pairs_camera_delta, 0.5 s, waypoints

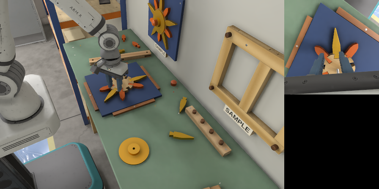R -112 -34 857, 0 71 71, -88 -33 33, 35. Camera 639, 0 -71 -70

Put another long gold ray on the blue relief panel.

position x=+187 y=+24 z=-27 rotation rx=+7.9 ry=+1.3 rz=-7.3
